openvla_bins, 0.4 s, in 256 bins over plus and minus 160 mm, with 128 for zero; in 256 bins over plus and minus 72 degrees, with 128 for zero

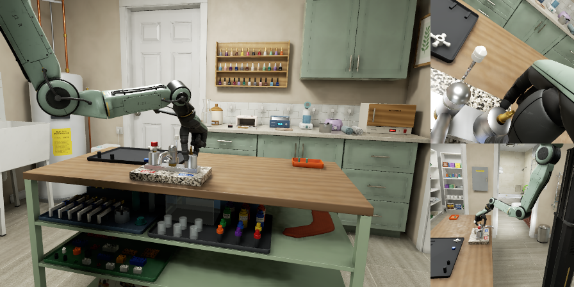R -91 42 1067, -2 99 17, 44 -14 89, 31, tips 20 21 148, 20 90 150, 8 54 76, -13 52 68. Base. Camera 1143, 2 -99 -17

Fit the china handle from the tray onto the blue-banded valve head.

127 82 122 128 130 128 87 128 127 128 128 131 128 128 128 137 128 126 135 128 128 128
